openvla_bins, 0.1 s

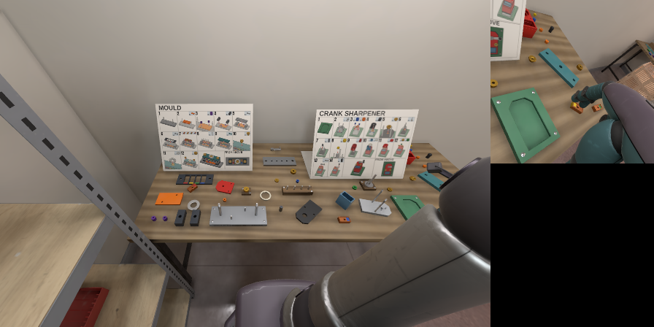R 619 130 564, 12 66 74, 82 -48 30, 96, tips 15 -12 123, 23 106 124, 6 106 125, -10 41 66, -21 39 60. Base. Head 0 45. Camera 1417, 0 -71 -71

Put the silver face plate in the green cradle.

121 127 134 125 114 121 255 128 128 128 128 128 128 128 128 128 128 128 128 128 128 128 128 128 128 128 128
